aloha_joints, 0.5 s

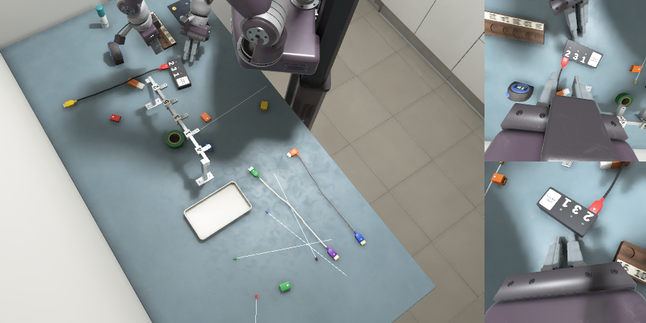R joints -19 33 85 70 133 46 -9, 300 17 23, 19 62 -76, 96 -29 0, 14. L joints -15 41 21 98 17 29 -143, 400 69 140, -16 -10 -98, -61 79 2, 32. Torso joints 865. Base. Camera 108 954 1292, -2 -40 -92, -100 -7 5
[-0.254, 0.714, 0.370, 1.705, 0.291, 0.503, -2.496, 0.34, -0.330, 0.579, 1.475, 1.230, 2.314, 0.796, -0.162, 0.15, 0.865, 0.000, 0.000, 0.000]

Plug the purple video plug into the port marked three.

[-0.135, 0.448, 0.364, 1.947, 0.012, 0.383, -1.752, 0.37, -0.329, 0.579, 1.474, 1.229, 2.314, 0.795, -0.161, 0.15, 0.865, 0.000, 0.000, 0.000]
